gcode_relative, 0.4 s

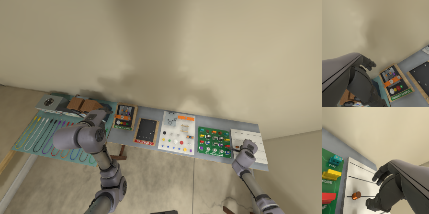R 241 -624 85, -7 -36 -93, 68 -70 22, 44, tips 15 16 124, 23 77 126, 5 74 125, -11 40 66, -27 38 59. L 428 264 374, 7 6 -100, -99 15 -6, 96, tips 15 12 123, 26 -105 124, 5 -106 125, -16 -106 122, -40 -102 103. Base. Head -6 64. Camera 221 -6 930, 43 -4 -90, -10 -100 0

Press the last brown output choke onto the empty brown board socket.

T1 G91 G1 X-2.3 Y8.3 Z-5.7 A12.4 B-3.2 C-10.2 S30.2
T1 M100 (thumb) 0.0 3.0 0.0
T1 M100 (index) 0.1 -3.8 0.0
T1 M100 (middle) 0.0 -1.9 0.1
